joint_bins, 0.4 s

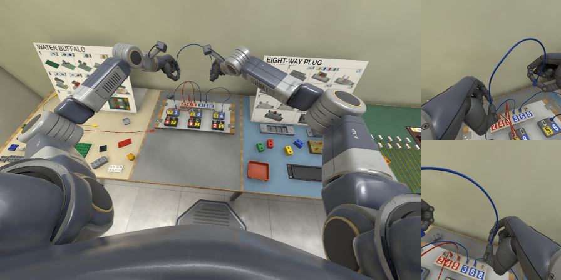R joints 9 79 -83 57 52 -45 69, 697 56 213, 12 44 -89, 99 -6 10, 1, tips 19 34 107, 21 54 108, 7 45 62, -10 43 56, -22 42 51. L joints 47 72 -75 71 76 -49 30, 667 201 227, 9 -49 -87, -100 -5 -7, 1, tips 18 -34 107, 19 -55 108, 6 -45 62, -10 -43 56, -22 -42 51. Torso joints 583. Base. Camera 101 7 665, 49 5 -87, 9 -100 0

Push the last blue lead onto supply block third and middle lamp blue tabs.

124 108 118 113 113 152 134 0 128 128 128 127 127 128 128 128 128 128 128 128 128 128 128 128 123 126 127 126 132 126 0 128 128 128 128 128 127 128 128 128 128 128 128 128 128 128 128 128 128 128
